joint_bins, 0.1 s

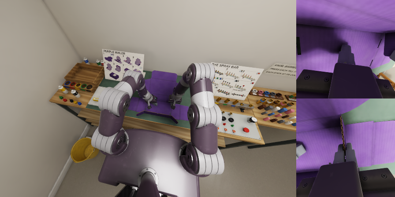R joints -11 58 -2 109 -7 9 16, 462 -115 917, 11 0 -99, 4 -100 1, 7. L joints -8 46 48 70 83 28 -69, 460 27 868, 13 -48 -87, 0 -87 49, 0. Torso joints 822. Base. Camera 2 14 1684, 52 10 -85, 19 -98 0

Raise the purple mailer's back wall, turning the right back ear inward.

128 127 130 132 132 121 125 15 128 128 129 128 129 128 127 14 128 128 128 128
